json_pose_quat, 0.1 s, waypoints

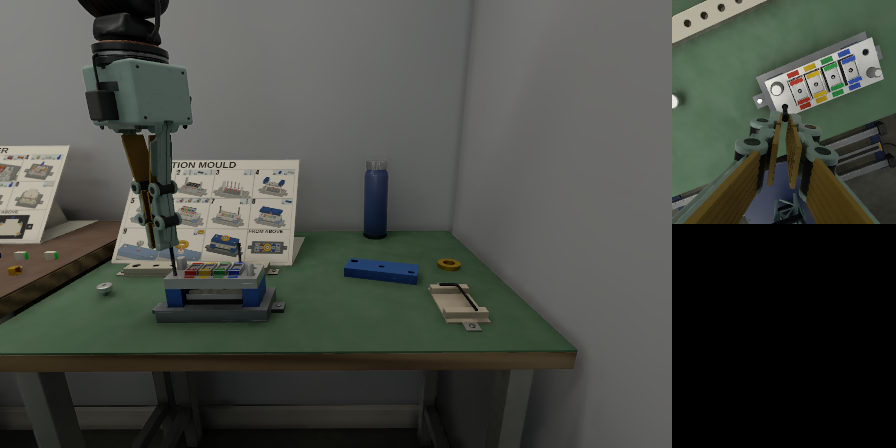R 595 -225 932, 0 0 -100, -52 -86 0, 7. Base. Camera 97 -494 1089, 96 -1 -28, -1 -100 -1
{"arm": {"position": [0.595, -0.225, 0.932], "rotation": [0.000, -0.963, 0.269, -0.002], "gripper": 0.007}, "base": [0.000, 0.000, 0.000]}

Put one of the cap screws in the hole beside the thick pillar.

{"arm": {"position": [0.595, -0.225, 0.907], "rotation": [0.000, -0.963, 0.269, 0.002], "gripper": 0.005}}
